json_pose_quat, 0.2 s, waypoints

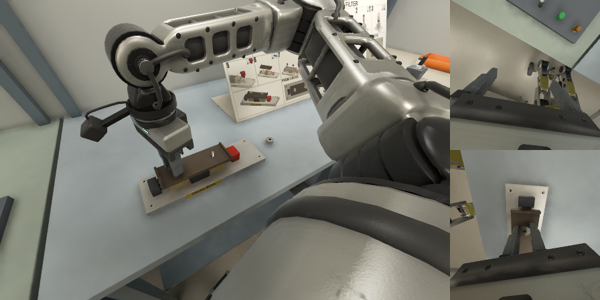R 341 -141 66, 0 0 -100, 100 4 0, 21. L 271 330 155, 1 1 -100, 0 -100 -1, 110. Base. Head -44 45. Camera 99 -57 344, 51 -49 -71, -69 -72 0
{"right": {"position": [0.341, -0.141, 0.066], "rotation": [0.001, 0.692, 0.722, 0.001], "gripper": 0.021}, "left": {"position": [0.271, 0.330, 0.155], "rotation": [0.005, -1.000, 0.000, -0.003], "gripper": 0.110}, "base": [0.000, 0.000, 0.000], "head": [-0.768, 0.784]}

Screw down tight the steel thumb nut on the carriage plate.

{"right": {"rotation": [0.001, 0.691, 0.723, 0.001], "gripper": 0.036}, "head": [-0.766, 0.783]}
